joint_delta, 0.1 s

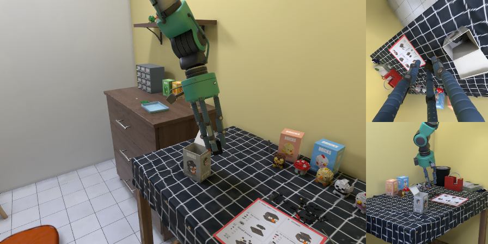R joints -41 23 34 87 -37 37 11, 643 393 162, 30 -22 -93, -81 46 -37, 37. Torso joints 147. Camera 658 -194 464, -17 91 -37, 98 18 -1

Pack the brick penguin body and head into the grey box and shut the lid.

R510489475525711479429492
